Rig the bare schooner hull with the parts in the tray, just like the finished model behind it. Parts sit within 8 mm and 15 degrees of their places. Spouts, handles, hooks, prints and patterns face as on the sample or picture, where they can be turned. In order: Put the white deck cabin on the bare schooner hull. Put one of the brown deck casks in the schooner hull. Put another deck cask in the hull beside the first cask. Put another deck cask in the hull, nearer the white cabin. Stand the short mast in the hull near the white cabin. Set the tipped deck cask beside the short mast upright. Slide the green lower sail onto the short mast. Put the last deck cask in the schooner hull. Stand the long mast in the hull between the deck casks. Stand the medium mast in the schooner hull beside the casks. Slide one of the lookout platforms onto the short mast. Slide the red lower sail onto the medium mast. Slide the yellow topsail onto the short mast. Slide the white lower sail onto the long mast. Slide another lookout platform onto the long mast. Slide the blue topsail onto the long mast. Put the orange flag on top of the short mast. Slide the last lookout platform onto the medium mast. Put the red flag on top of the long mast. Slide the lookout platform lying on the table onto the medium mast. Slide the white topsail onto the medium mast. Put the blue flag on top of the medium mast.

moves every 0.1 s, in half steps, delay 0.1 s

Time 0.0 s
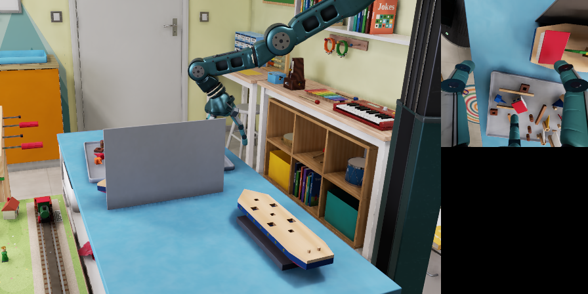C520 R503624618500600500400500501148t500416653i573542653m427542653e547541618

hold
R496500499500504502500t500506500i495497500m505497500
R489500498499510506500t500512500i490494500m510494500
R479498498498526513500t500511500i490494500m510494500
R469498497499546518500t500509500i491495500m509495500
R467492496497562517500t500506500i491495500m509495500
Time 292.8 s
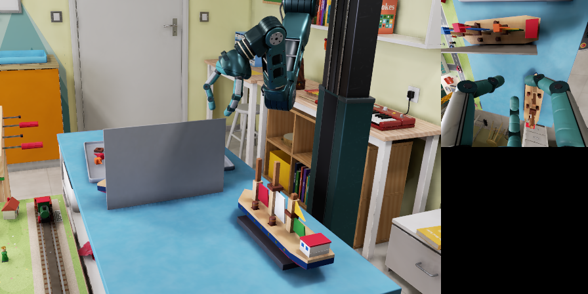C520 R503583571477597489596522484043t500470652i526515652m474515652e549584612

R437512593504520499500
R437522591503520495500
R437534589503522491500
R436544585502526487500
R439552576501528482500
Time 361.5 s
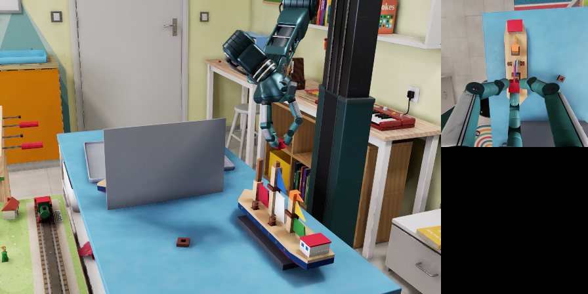C520 R538590520514596476403518513017t500482651i515509652m488507651e538560593

R500514502504500501500t501511495i489487492m500497500
R499528504507498505500t501511495i489487492m500497500
R499536504507498505500t501511495i489487492m500497499
R498536502t501511495i489487492m500497499
R500528502t501511495i489487492m500497499
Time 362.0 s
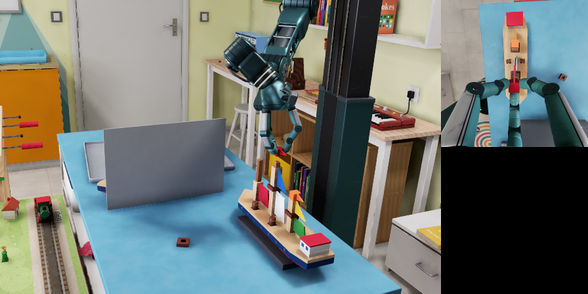C520 R538595521512597480402515513017t500482651i515509652m488507651e539561593

R498518502t501511495i489487492m500497499
R498514502t501511495i489487492m500497499
R500512500t501511495i489487492m500497500
R500508500t501511495i489487492m500497500
Rt501511495i489487492m500497500
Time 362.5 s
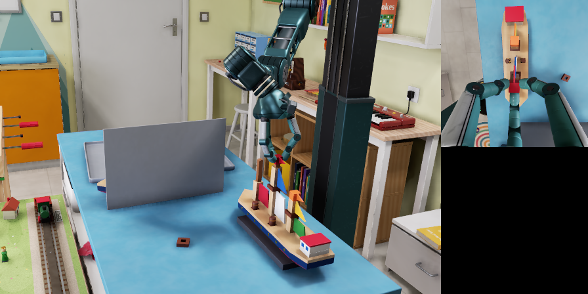C520 R538600521512597480402515513017t500482651i515509652m487507651e539562594

R500500500t501511495i489487492m500497499
Rt501511495i489487492m500497499
Rt501511495i489487492m500497499
Rt501511495i489487492m500497499
Rt501511495i489487492m500497500
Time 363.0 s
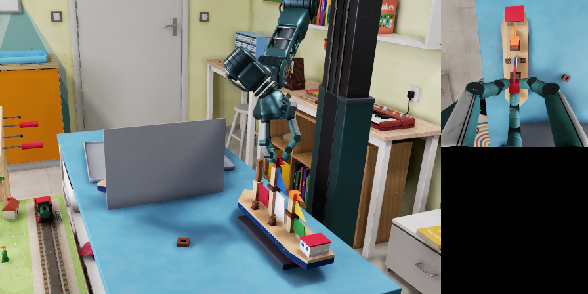C520 R538600521512597480402515513017t500482651i515509652m488507650e539562594

R502498500t501511495i489487492m500497500
Rt501511495i489487492m500497500
Rt501511495i489487492m500497499
Rt501511495i489487492m500497499
Rt501511495i489487492m500497499
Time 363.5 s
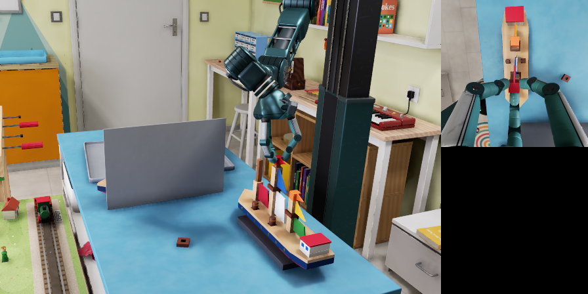C520 R538600521512597480402515513017t500482651i515509652m488507651e539562594

Rt501511495i489487492m500497499
R500500500502500502500t501511495i489487492m500497500
R502502500t501511495i489487492m500497500
R502508500502500502500t501511495i489487492m500497500
R500512500t501511495i489487492m500497499
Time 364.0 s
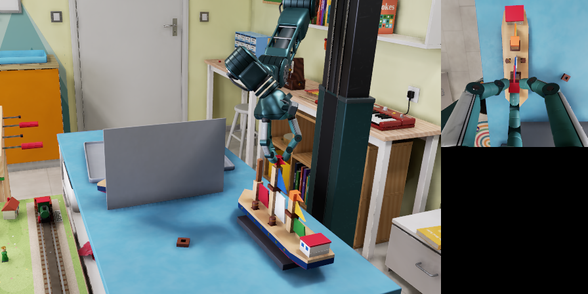C520 R538600521511597481402514514017t500482651i515509652m488507651e539562593

Rt501511495i489487492m500497499
Rt501511495i489487492m500497499
Rt501511495i489487492m500497499
Rt501511495i489487492m500497499
Rt501506497i494493496m500498500
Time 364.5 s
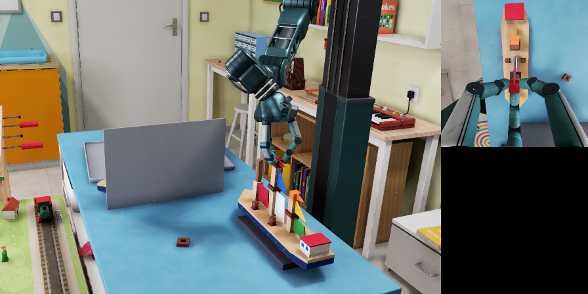C520 R538602521511598481402514514017t500482651i515509652m488507650e539562593

Rt500501500i499499500m500499500
Rt500499500i501500500m499500500
Rt500499500i501501500m498501500
Rt500498499i501501499m497502500
Rt500498499i502501499m497502500
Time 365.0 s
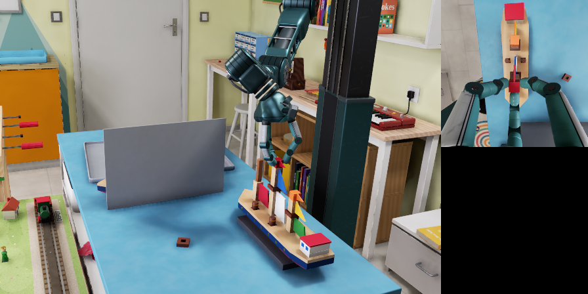C520 R538602521511598481402514514021t500479652i517510652m486508651e539562593

Rt500497500
Rt500498500i502501500m498501500
R500494500t500499501i502501501m497502501
R500486500i502501501m496502502
R500468500
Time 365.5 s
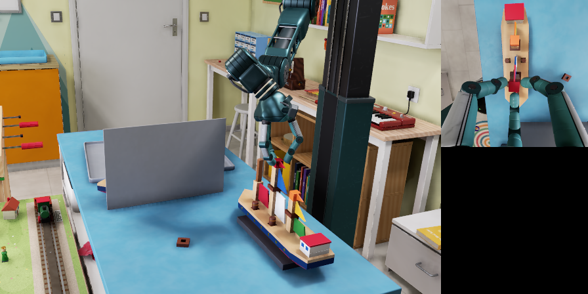C520 R538601521511598481402514514027t500477652i519511652m482510651e539562593

R500450500t500499500m497501501
R502432498498502500500
R501422494498502498500
R501438492498502498500
R499480494498502498500
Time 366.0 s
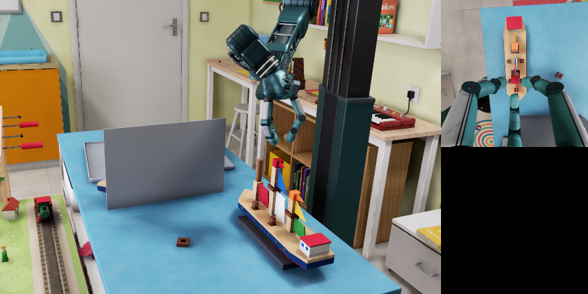C520 R538585520511597480402514515031t500476652i520512652m479512652e538556590

R499512496498502500500
hold
R500504500
hold
hold
B498500504
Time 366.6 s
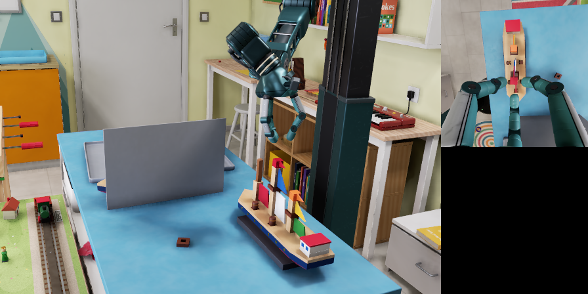C520 R538586519511597479402514515031t500476652i520512652m479512652e538557591

B492500515
B484500532
R508498499 B475499549
R512498500 B468498563
B464498570
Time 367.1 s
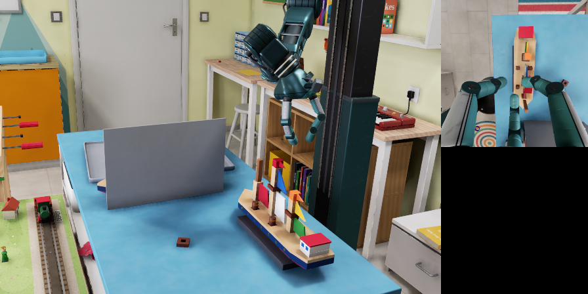C520 R554586517513597480401515508031t500476652i520512652m479512652e550557589

R507498503 B463498570
B465498567
B469498559
B476499545
R496502499 B485499527
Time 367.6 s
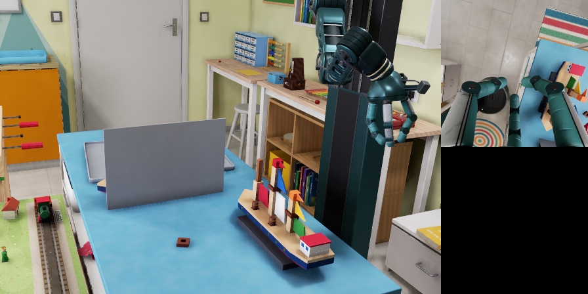C520 R609586520517597483402514484031t500476652i520512652m479512652e586557587

R493502497 B496500512
R489502496 B506500512
R489500496 B515500526
B524501545
R502502498 B530501560
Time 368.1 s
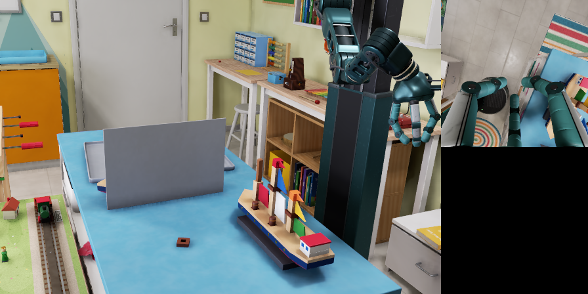C520 R621586521518597484404514476031t500476652i520512652m479512652e594557586

R506502499 B535502569
B537502572
B537502571
B533502563
B527501553
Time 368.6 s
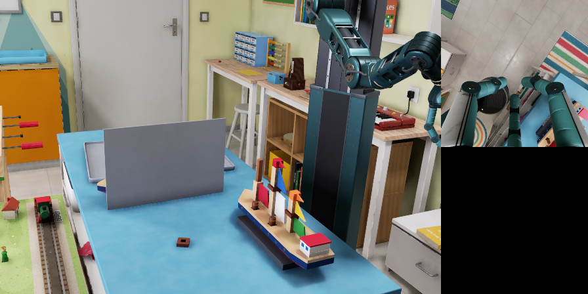C520 R644586516521597489412514455031t500476652i520512652m479512652e602557574

B519501537
R503498504 B509500519
R501498504
R496496503
hold
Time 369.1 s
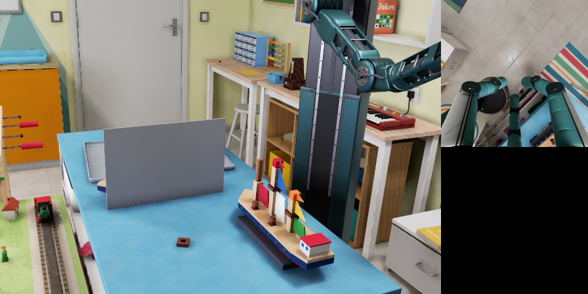C520 R655586515522597492418514445031t500476652i520512652m479512652e607557568

hold
hold
hold
hold
hold
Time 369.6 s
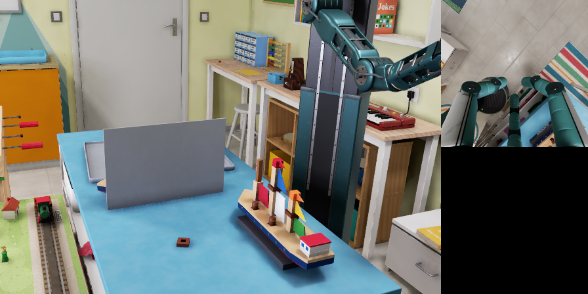C520 R654586515522597492418514445031t500476652i520512652m479512652e606557568

R486486502500508500500t500496500i504503500m496502500
R467476500502516500500t500494500i506503500m495503500
R447476499504526499500
R435480500506534499500
R427486501506538501500
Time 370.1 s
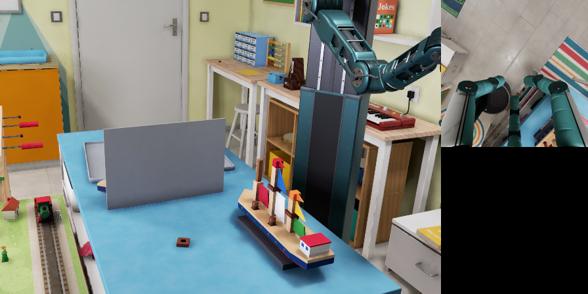C520 R647582515521597490411515457042t500470652i525515652m475515652e601561569

R425488499504538501500
R423492500504538501500
R421494500506538501500
R419496500506538501500
R417496501504538501500
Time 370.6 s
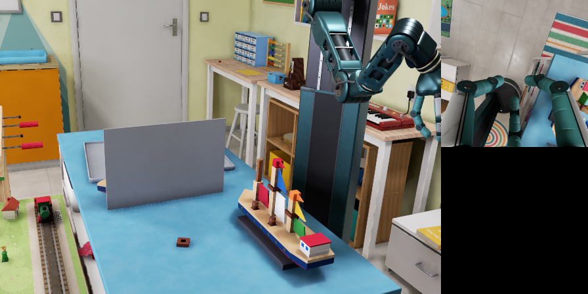C520 R629580515518598488402516487043t500470652i526515652m474515653e593567571

R414496499504540501500
R413496500506538501500
R410498498506538499500
R408498496504538501500
R406498495504538501500
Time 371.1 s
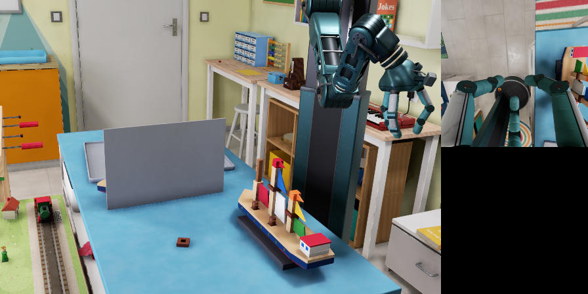C520 R605579515514598487405516525043t500470652i526515652m474515653e579572574

R404498495504538501500
R402498495506538501500
R401498493506538501500
R399498492504538501500
R397498492504538501500
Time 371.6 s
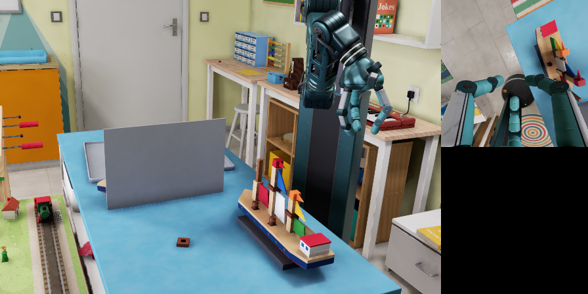C520 R579578514509599488418514556043t500470652i526515652m474515653e567571575

R397498490504538501500
R397498490504538501500
R395500491504538501500
R395498491504538501500
R394498489504538501500
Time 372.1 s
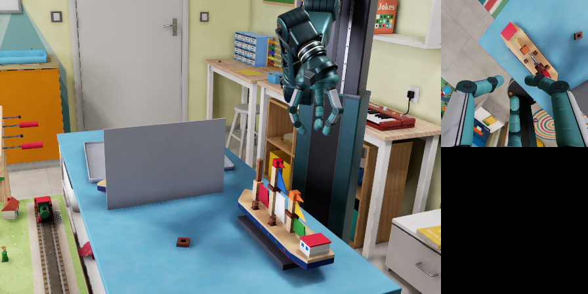C520 R555578512505599490440511579043t500470652i526515652m474515653e557569576

R394498489504538501500
R392498489504540501500
R393500491504540501500
R393500491504538501500
R395500493504538501500
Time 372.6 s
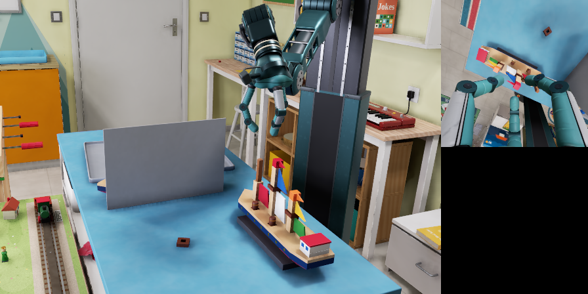C520 R524578509502600494474507596043t500470652i526515652m474515653e543560575

R393500495504538501500
R394502497504538501500
R396504498504538501500
R400506498504536501500
R413508500502532502500
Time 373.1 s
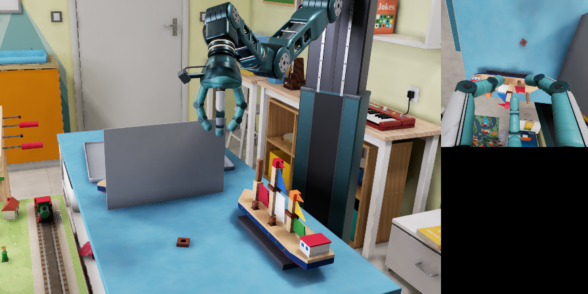C520 R499578508501600498504502600043t500470652i526515652m474515653e534550575

R423510500503528504500
R441516500502522502500
R460518501500514502500
R480514500
R494504499498502502500
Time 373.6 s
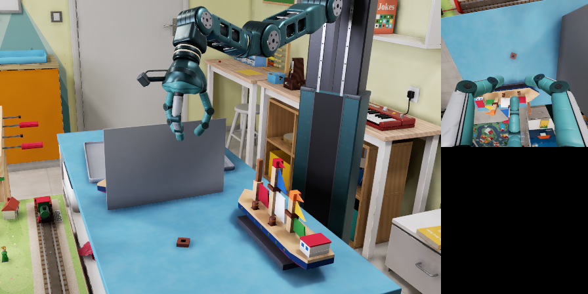C520 R481582509501600500526499597043t500470652i526515652m474515653e527536575

hold
R502500500500500500500
hold
hold
hold
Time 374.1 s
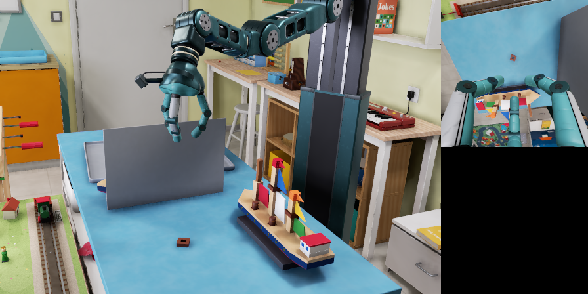C520 R481582508500600500527500596043t500470652i526515652m474515653e527536575

hold
R500500498
R498500498
hold
hold
hold
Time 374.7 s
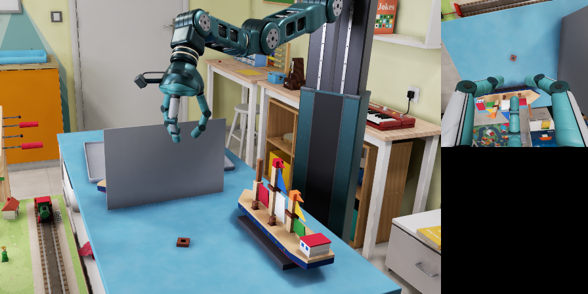C520 R480582508500600500527500596043t500470652i526515652m474515653e527535575

hold
R500506500
R500514500e500516500
R500526500e500528500
R500534500e500536500
R500540500e500540500
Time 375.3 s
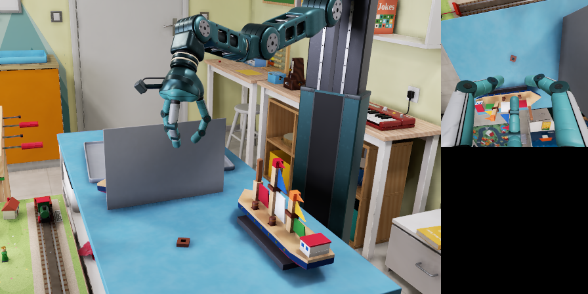C520 R480586508500600500527500596043t500470652i526515652m474515653e527538575

R500550500e502546500
R500556500e502550500
R500552500e500550500
R500550500e500550500
R500546500e500548500
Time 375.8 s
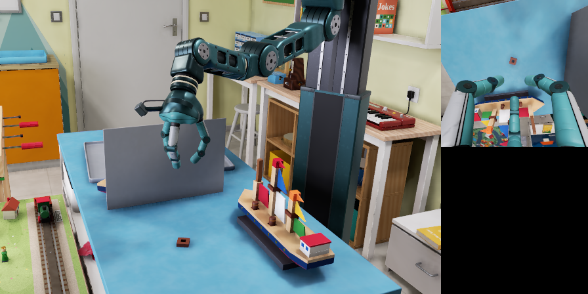C520 R480599508500600500527500596043t500470652i526515652m474515653e527550575

R500548500e500548500
R500548500e500548500
R500548500e500548500
R500546500e500548500
R500546500e500548500
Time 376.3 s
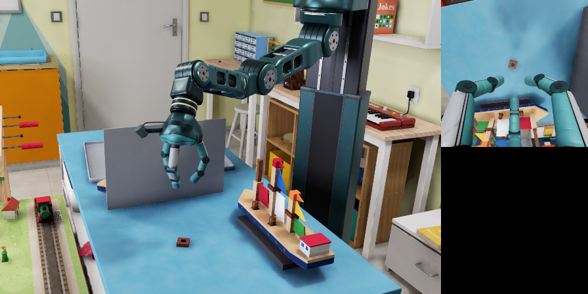C520 R480612508500600500527500596043t500470652i526515652m474515653e527562575

R500546500e500548500
R500550500e500548500
R500548500e500548500
R500548500e500548500
R500546500e500548500
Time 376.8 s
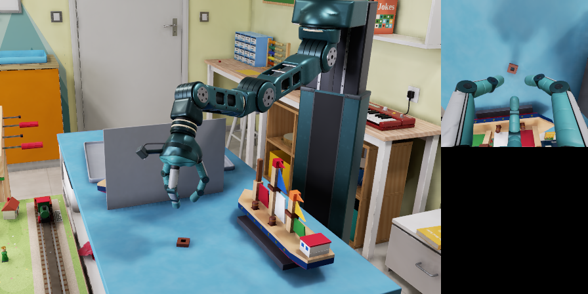C520 R480624508500600500527500596043t500470652i526515652m474515653e527575575

R500546500e500548500
R500548500e500548500
R500548500e500548500
R500544500e500548500
R500538500e500546500
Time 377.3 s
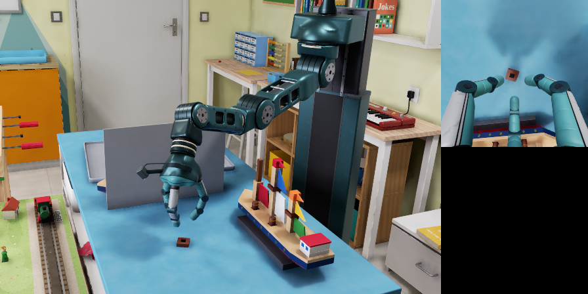C520 R480637508500600500527500596043t500470652i526515652m474515653e527587575

R500530500e500538500
R500520500e500524500
hold
hold
hold
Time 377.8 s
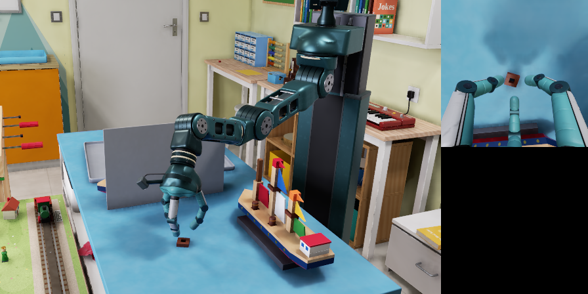C520 R480642508500600500527500596043t500470652i526515652m474515653e527595575

hold
R504518499500504500500
R508532497500508500500
R508542497500508500500
R504538497
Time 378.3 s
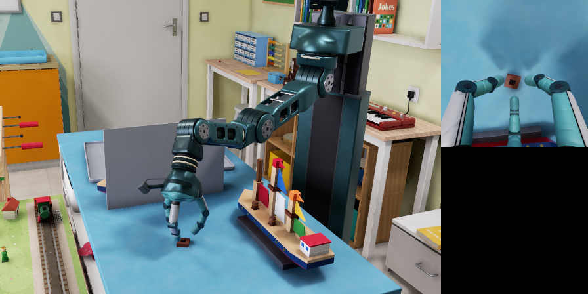C520 R481646508500600500530500595043t500470652i526515652m474515653e528597575

R502530500
R500520500
hold
R500506500
hold
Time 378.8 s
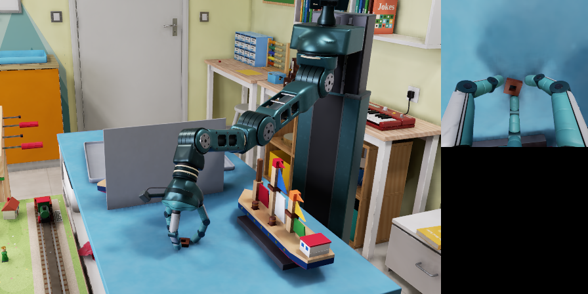C520 R481651508500600500531500595043t500470652i526515652m474515652e529600575

hold
Rt500504500i496498500m504498500
hold
R500508500t500504500
Rt500504500i496498500m504498500
Rt500504500i496498500m504498500
Rt500504500
Rt500502499i497498499m503498499
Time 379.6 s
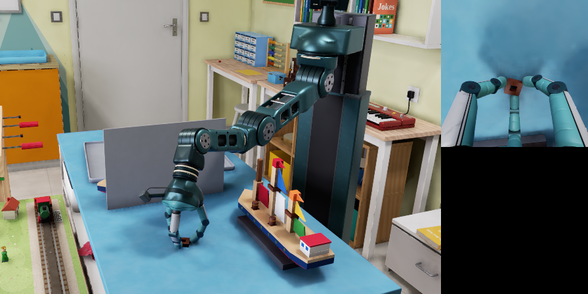C520 R481651508500600500531500595033t500476653i522513653m478513653e529600575

Rt500505497i491495496m508495496
Rt500509496i486492494m513492494
Rt500510496i486492494
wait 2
R502504500
R500496500e500488500
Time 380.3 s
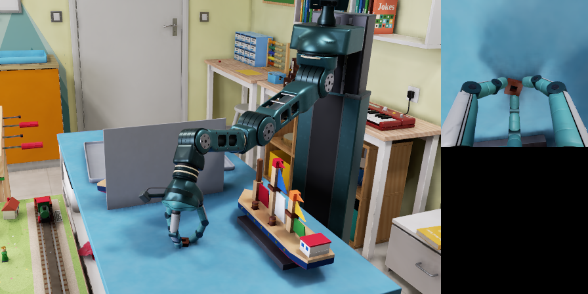C520 R481651508499600500531500595031t500477651i521512652m479512652e529600575

R500486500e500478498
R500472498e500466500
R502462500e500462500
R500450500e500450500
R500444500e500448500
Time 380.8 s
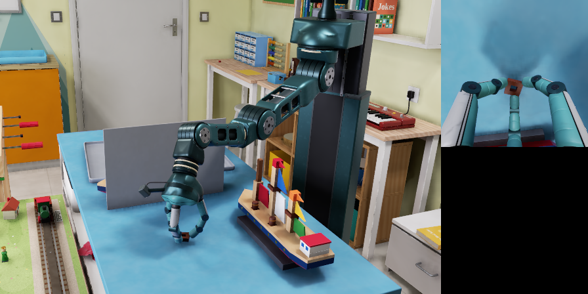C520 R481646507500600500531500595031t500477651i521512652m479512652e529594575

R500438500e498446498
R500442500e500450498
R500450502e500452500
R500456502e500452500
R500456500e500452500
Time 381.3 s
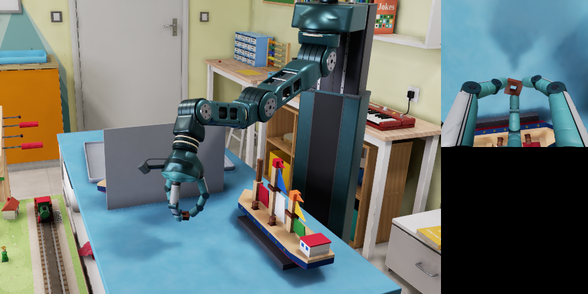C520 R481632508500600500531500595031t500477651i521512652m479512652e529581575

R500450500e500450498
R502450500e500450500
R500452500e500452500
R500454500e500452500
R500454502e500452500
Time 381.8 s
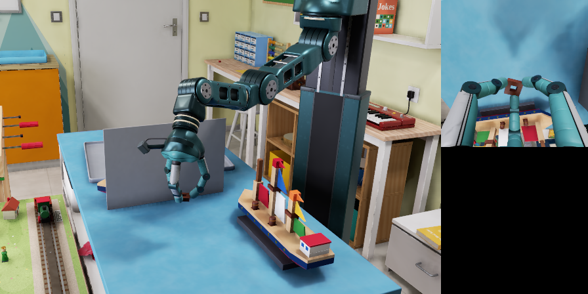C520 R481619507500600500531500595031t500477651i521512652m479512652e529568575

R500452500e500452500
R500454500e500452500
R500452500e500450500
R502452502e500452500
R500450500e500450500
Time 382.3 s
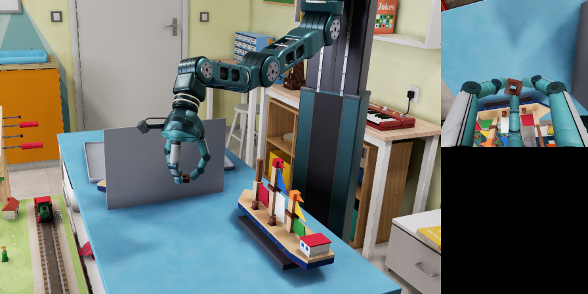C520 R481607508500600500531500595031t500477651i521512652m479512652e529556575

R500452500t500508497m513494495e500450500
R500454500m513494495e500450500
R500460500m513494495e500454500
R500468500m513494495e500458500
R500478500m513494495e500472500
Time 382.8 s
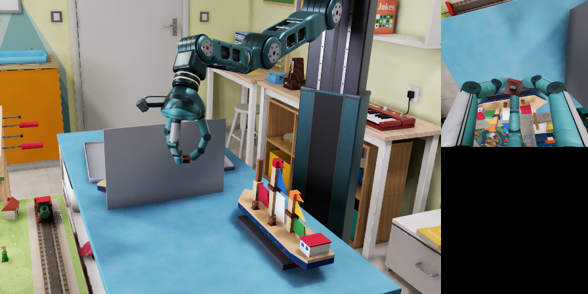C520 R481595508500600500531500595031t500477652i521512652m479512652e529543575

R500488500m513494495
Ri486492494m513494495
Rm513494494
Rm513494494
Rm513494494
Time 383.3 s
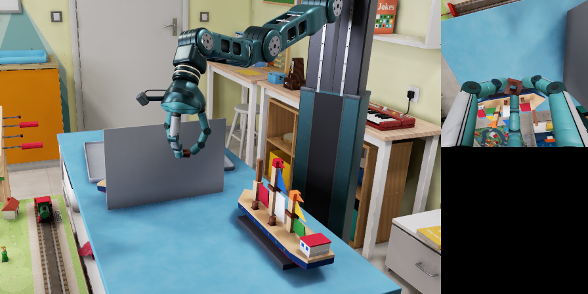C520 R481592508500600500531500595031t500477652i521512652m480512652e529540575

Rm513495494
R502490502m513495494
R507476505500498500500m513495495
R516470509500496500500m513495495
R525474516500492500500m513495495
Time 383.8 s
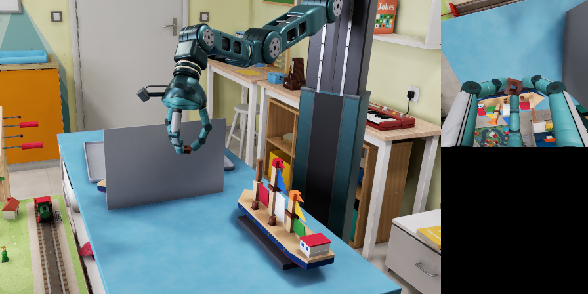C520 R482589508500600500530500595031t500477652i521512652m480512652e529541576

R534484522502490498500m513495494
R540488527502488498500m513495494
R546492532500488500500m513495494
R551496537500486500500m513495495
R556498541502484500500m513495495
